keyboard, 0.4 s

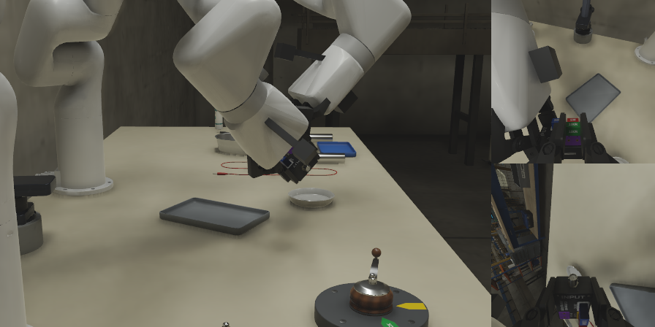R 82 222 946, 55 68 48, -67 71 -24, 44. L 70 176 992, -67 71 -24, -33 0 94, 19. Camera 349, 0 23 97, 100 0 0

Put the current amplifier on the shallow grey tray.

R> x10 L> d5 f5 w2 x19
